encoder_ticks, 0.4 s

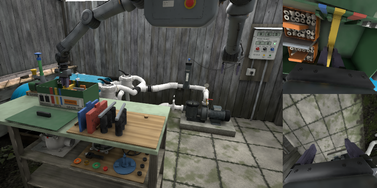R joints 27 2 3 72 -1 -99 -3, 582 -279 1080, 0 0 -100, 0 100 0, 94. L joints -14 75 -94 35 23 37 117, -38 815 977, 0 0 -100, -19 98 0, 19. Torso joints 708. Base. Camera -906 -223 1373, 85 40 -35, 43 -90 2
2355,2066,2085,2868,2040,921,2015,94,1884,2899,976,2446,2314,2472,3375,19,708,0,0,2048

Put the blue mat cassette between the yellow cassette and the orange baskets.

2355,2066,2085,2868,2040,921,2015,94,1884,2983,961,2571,2321,2432,3361,19,708,0,0,2048
